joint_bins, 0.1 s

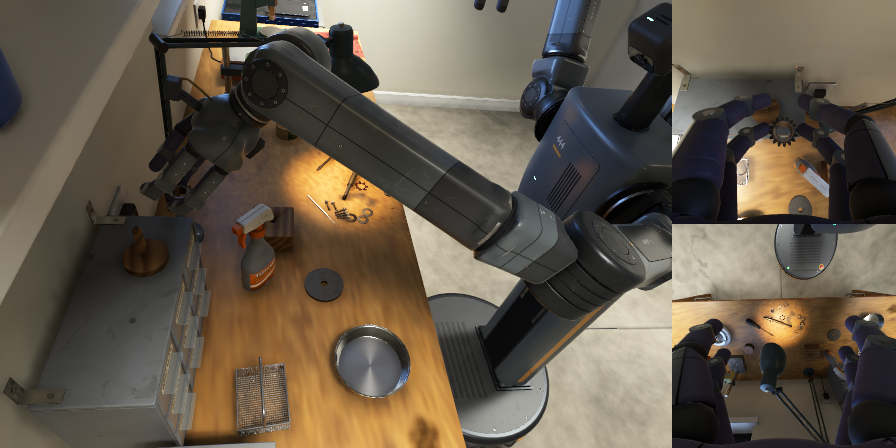R joints 13 147 25 89 -26 115 112, 356 -224 554, 1 1 -100, 0 100 1, 151, tips 22 -87 176, 22 87 176, -22 87 176, -22 -87 176. L joints 112 29 -90 51 -97 71 -67, 900 180 369, 67 -1 -74, -1 -100 0, 32, tips 22 25 176, 22 -25 176, -22 -28 176, -22 28 176. Torso joints 598. Camera 738 664 811, -14 -67 -73, -99 8 11

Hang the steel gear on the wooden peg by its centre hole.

128 128 128 128 128 128 128 255 128 128 128 128 128 128 128 128 128 128 128 128 125 122 130 111 130 125 117 54 128 128 128 128 128 128 128 128 128 128 128 128 128
